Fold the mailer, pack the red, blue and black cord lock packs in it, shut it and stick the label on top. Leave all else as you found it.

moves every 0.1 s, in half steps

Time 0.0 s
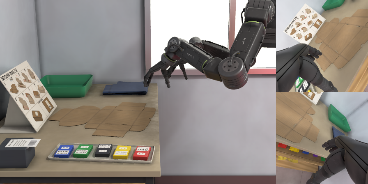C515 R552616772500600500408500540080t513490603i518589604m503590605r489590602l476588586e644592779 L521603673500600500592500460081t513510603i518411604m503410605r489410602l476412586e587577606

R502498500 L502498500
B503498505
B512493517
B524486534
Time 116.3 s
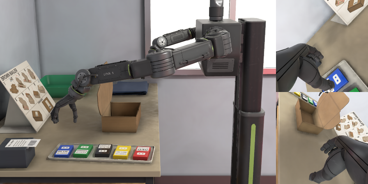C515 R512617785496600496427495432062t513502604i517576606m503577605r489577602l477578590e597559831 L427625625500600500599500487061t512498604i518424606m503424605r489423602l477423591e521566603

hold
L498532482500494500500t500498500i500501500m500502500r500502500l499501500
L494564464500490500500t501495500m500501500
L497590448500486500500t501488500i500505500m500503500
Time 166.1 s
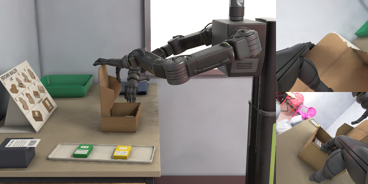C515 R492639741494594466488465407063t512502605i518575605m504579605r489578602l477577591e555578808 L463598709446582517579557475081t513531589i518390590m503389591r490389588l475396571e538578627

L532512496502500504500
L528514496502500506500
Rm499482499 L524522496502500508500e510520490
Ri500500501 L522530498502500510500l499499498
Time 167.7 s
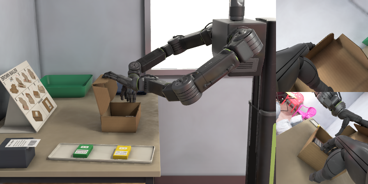C515 R492639740494594466488465407063t512502605i518576606m503578605r489578602l477577591e555578808 L468614709427564524561577479081t513528592i519393592m503391591r490394592l475396571e547596625

L506466480485508456500t500498501r499503501l500499498
Ri500501499m500480500 L508470482485508456500m500501501r499503501l500499499
L510476488485506456500t500499501i499505503r500502501l500499499e470416482
L514482492485504456500t500499501m500501501e472420492
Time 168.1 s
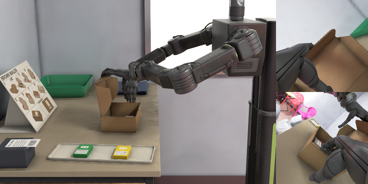C515 R492639740494594466488465407063t512502605i518577605m503577605r489578602l477577591e555578808 L471609705446582521576558470081t513526593i518395594m503392592r489397593l474395570e542583620

L516488494485502456500t500499501m500501501e474426504
Ri500500501m501480500 L516492496483500456500t500499501i499505503m500501501l500501501
L520494496483500456500t500499501m500501501
L528498496483500456500
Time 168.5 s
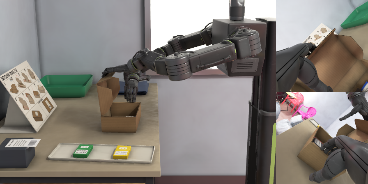C515 R492639740494594466488465407063t512502605i518578605m504577605r489578602l477577591e555578808 L474607704468594513587535466081t513524595i518393592m503392593r490395593l474395571e538572621

L538500496483500456500r500501501l500499499
L544504497481500454500t500499501i500508505m500503501r500501501
Rm500480499 L550510497483500456500t500498501r500502501
R502524502508498496500 L556520497483500458500t500497501i500509505e492476516
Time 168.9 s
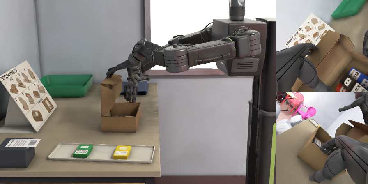C515 R492639740494594466488465407063t512502605i518577606m503577605r489578602l477577591e555578808 L482605703489599504593511464081t513523596i518393593m502388590r489392591l474394569e536565623

L562534497485500460500t500496502m501506504r500503501l500501501e494472510
L562548495484500462500t500496502i500509505m501507505r501503501e494468510
L558560495486500462500t500496502i500508504m502509506r501502501e496472508
Re494498496 L554570497488502462500t500496502i500504502r502502501l500499499e496470512
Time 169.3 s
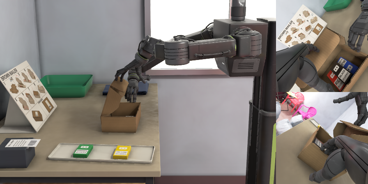C515 R493639740494594466488466407062t512502605i518577606m501576605r489578602l477577591e555578808 L494606702502600498593497464081t513519598i518402598m501385587r488389587l474396570e536559622

L538568496490502466500t500496502i500503501e494476514
L518552498492500472500t500496502i500502501m501505504
Rm503481500 Lt500495502i500503502m500503502
Lt500495503i500503502m500503502l500501501
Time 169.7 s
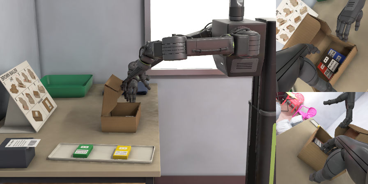C515 R492639740494594466489465407063t512502605i518577606m504577605r489578602l477577591e555578808 L500615702515599493592483464081t513514600i518405599m503396595r490390588l474394569e535556624

Ri499499500 Lt500494503i500504502m500504502r500501501
Rm500480499 Lt500493503i500505502m500504502l500501501
Lt501492502i500506502m500504502r500502501
Lt501491502i500506502m500504502r500502501
